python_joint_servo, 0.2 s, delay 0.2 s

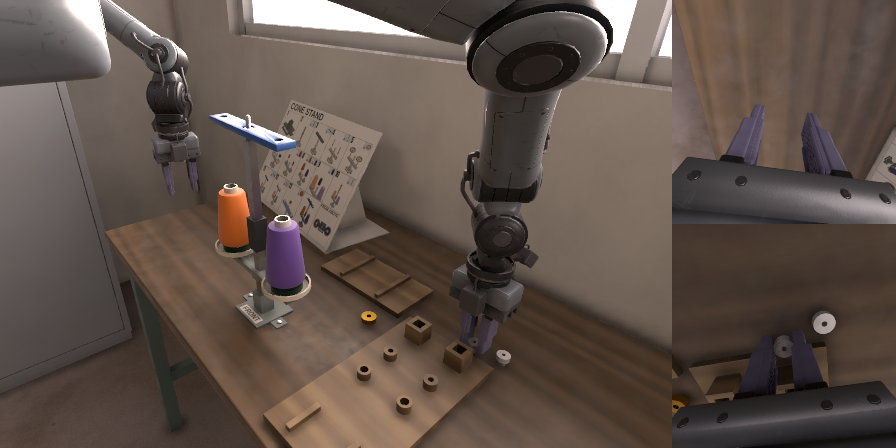R joints 75 30 -127 66 -45 4 -52, 511 -296 32, 0 0 -100, 8 -100 0, 21. L joints 81 76 -123 120 -53 -22 30, 282 382 131, 0 0 -100, 99 -13 0, 42. Torso joints 512. Base. Camera -9 -592 528, 54 70 -46, 80 -61 1
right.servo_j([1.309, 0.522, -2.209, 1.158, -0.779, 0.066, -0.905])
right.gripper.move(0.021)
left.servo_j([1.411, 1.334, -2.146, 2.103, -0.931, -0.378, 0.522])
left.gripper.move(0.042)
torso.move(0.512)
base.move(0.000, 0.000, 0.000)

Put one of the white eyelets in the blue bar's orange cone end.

right.servo_j([1.422, 0.595, -2.131, 1.469, -0.922, -0.062, -0.692])
right.gripper.move(0.000)
